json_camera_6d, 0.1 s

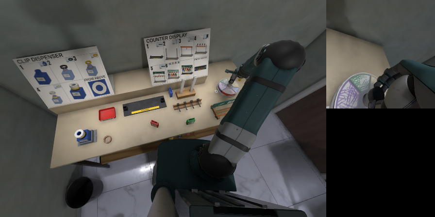R 491 -199 899, -1 49 87, 52 -74 43, 24, tips 15 26 124, 24 65 125, 6 66 125. Base. Head 2 62. Camera 804, 0 -47 -88
{"arm": {"position": [0.491, -0.199, 0.899], "rotation": [-0.857, -0.455, 0.243, 0.516, -0.743, 0.426], "gripper": 0.024, "thumb": [0.015, 0.026, 0.124], "index": [0.024, 0.065, 0.125], "middle": [0.006, 0.066, 0.125]}, "base": [0.000, 0.000, 0.000], "head": [0.042, 1.081]}

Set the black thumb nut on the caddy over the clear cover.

{"arm": {"position": [0.502, -0.196, 0.911], "rotation": [-0.853, -0.458, 0.249, 0.522, -0.751, 0.405], "gripper": 0.009, "thumb": [0.016, 0.036, 0.122], "index": [0.023, 0.060, 0.124], "middle": [0.006, 0.061, 0.123]}, "base": [0.000, 0.000, 0.000], "head": [0.042, 1.080]}
